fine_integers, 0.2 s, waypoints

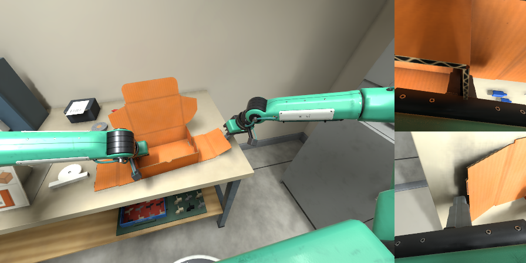R 588 -269 21, 35 26 -90, -17 96 21, 0. L 577 122 18, 51 2 -86, -4 100 -1, 2. Base. Camera 134 -20 527, 71 -17 -69, -23 -97 0
58828,-26859,2126,-1765,27412,3430,0,57728,12234,1838,-553,26070,79,240,0,0,0

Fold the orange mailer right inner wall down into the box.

58846,-25877,2990,-1743,27310,4413,49,57702,12251,1044,-515,25857,179,0,-7,-6,-4
